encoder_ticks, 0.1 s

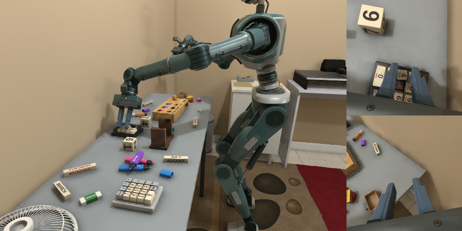R joints 30 41 -6 98 -100 83 -37, 535 -265 209, 43 63 -64, 82 -57 0, 29. L joints 74 46 -93 59 -124 79 106, 562 496 55, 5 51 -86, 100 -10 0, 23. Torso joints 394. Base. Camera 163 1322 426, 21 -91 -35, -98 -22 0
2391,2518,1983,3158,905,2990,1628,29,2891,2572,996,2721,642,2949,3252,23,394,0,0,2048

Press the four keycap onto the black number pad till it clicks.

2391,2518,1983,3158,905,2990,1628,29,2890,2573,995,2723,642,2949,3253,0,394,0,0,2048
